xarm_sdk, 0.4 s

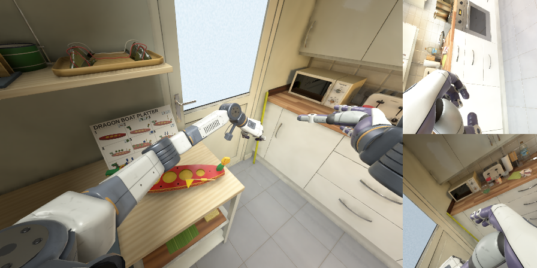R 539 -111 489, 71 63 -33, 67 -75 1, 96, tips 15 -12 123, 21 106 124, 4 106 125, -13 107 122, -28 104 102. L 744 28 204, 48 -5 -87, -1 100 -6, 14, tips 17 -26 106, 17 -67 107, 6 -43 74, -10 -40 66, -21 -39 60. Base. Head 24 38. Camera 129 34 673, 72 32 -62, 40 -91 0
right.set_servo_cartesian([539.4, -111.4, 488.6, 178.1, -70.4, 43.6])
right.set_gripper_position(850)
right.move_thumb(14.9, -12.0, 123.1)
right.move_index(21.1, 105.6, 124.2)
right.move_middle(3.9, 106.3, 125.3)
right.move_ring(-12.5, 106.7, 121.6)
right.move_little(-28.1, 104.4, 102.2)
left.set_servo_cartesian([743.9, 28.2, 203.6, -176.1, 28.7, -177.8])
left.set_gripper_position(123)
left.move_thumb(16.9, -26.4, 106.5)
left.move_index(17.4, -67.2, 107.4)
left.move_middle(6.2, -43.3, 74.5)
left.move_ring(-9.8, -39.9, 66.3)
left.move_little(-21.2, -39.2, 60.0)
base.move(0.0, 0.0, 0.0)
head.move(23.9, 38.0)

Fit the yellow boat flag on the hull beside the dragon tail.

right.set_servo_cartesian([539.4, -111.1, 488.5, 177.9, -70.4, 43.7])
left.set_servo_cartesian([691.0, 75.9, 200.0, -176.6, 32.8, -193.8])
left.move_thumb(16.9, -26.9, 106.2)
left.move_index(17.3, -66.7, 107.4)
left.move_middle(6.2, -43.3, 74.7)
left.move_ring(-9.8, -40.0, 66.5)
left.move_little(-20.9, -38.8, 59.8)
base.move(0.0, -0.1, 0.0)
